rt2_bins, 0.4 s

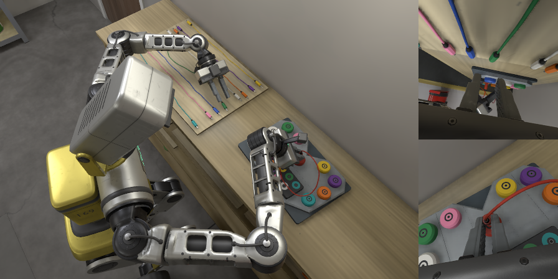R 576 -108 71, 70 -9 -70, -14 -99 -1, 11. L 442 206 61, 13 -82 -55, 99 15 0, 24. Base. Camera 157 -435 928, 17 48 -86, 94 -35 -1

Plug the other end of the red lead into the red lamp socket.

0 129 128 144 128 119 127 254 128 128 128 128 128 128 200 128 128 128
